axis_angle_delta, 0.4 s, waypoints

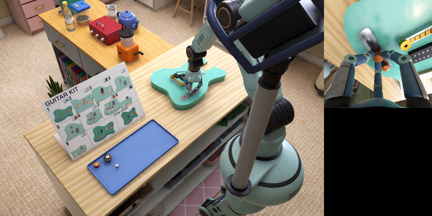R 453 -112 68, 1 0 -100, 46 -89 0, 18, tips 0 -17 147, 15 8 146, -14 8 147. Base. Camera -225 743 1105, 49 -47 -74, -68 -73 1

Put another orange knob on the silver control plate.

position: 0.0 0.0 -1.3; gripper: 1.3; thumb: 0.0 2.5 -1.6; index: -3.0 -1.7 -2.3; middle: 3.0 -1.8 -2.4
base: 0.0 0.0 0.0
